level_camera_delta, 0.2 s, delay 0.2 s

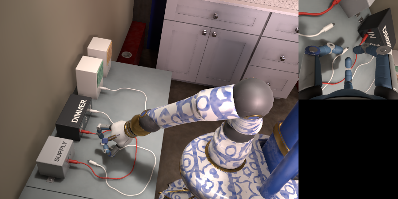R -74 840 622, -60 77 21, -8 -32 94, 27, tips 0 -22 132, 19 11 132, -19 11 133. Base. Camera 904, 8 70 71, 99 -11 0

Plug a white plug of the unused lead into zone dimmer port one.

R496514431498507491501t500500501i500500500m500500500 B500500500
